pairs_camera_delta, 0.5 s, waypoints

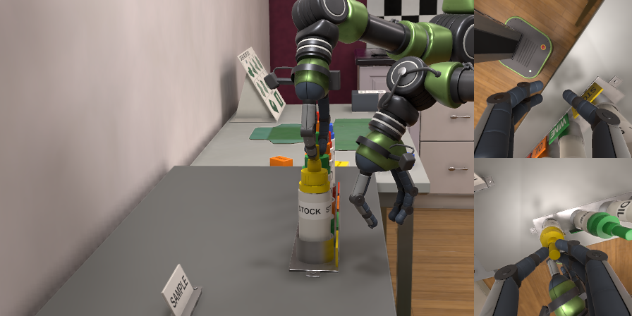R 132 -19 1230, 5 96 29, 31 -29 91, 10, tips 0 -14 145, 12 12 147, -12 13 147. L 257 102 1245, 10 96 24, -94 17 -29, 30, tips 0 24 145, 12 -23 146, -12 -23 147. Base. Camera 483, -3 -97 -23

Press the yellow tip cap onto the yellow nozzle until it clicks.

R: position x=-1 y=-6 z=-2 grip=-10 thumb thumb_x=+0 thumb_y=+22 thumb_z=-11 index index_x=+0 index_y=-17 index_z=-8 middle middle_x=+0 middle_y=-17 middle_z=-7 | L: position x=+0 y=+0 z=+0 grip=+1 thumb thumb_x=+0 thumb_y=-1 thumb_z=+0 index index_x=+0 index_y=-1 index_z=+0 middle middle_x=+0 middle_y=+0 middle_z=+0 | base forward=+0 left=+0 turn_left=+0.0
